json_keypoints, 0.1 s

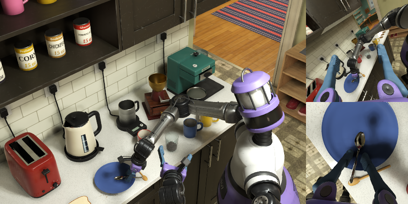R 597 -127 30, 41 0 -91, -1 -100 0, 22. L 381 79 397, -7 -100 -7, -95 8 -29, 100. Camera 407 1140 1488, 4 -78 -62, -100 -4 -2
{"right": {"points": [547.6, -126.7, 139.6, 596.7, -106.1, 30.0, 596.4, -148.1, 30.0]}, "left": {"points": [389.3, 198.0, 405.5, 324.2, 83.6, 379.8, 438.6, 73.5, 414.4]}}

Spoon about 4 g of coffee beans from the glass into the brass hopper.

{"right": {"points": [532.4, -126.9, 146.1, 586.1, -106.1, 38.8, 585.8, -148.1, 38.7]}, "left": {"points": [389.3, 198.0, 405.5, 324.2, 83.6, 379.8, 438.7, 73.6, 414.4]}}
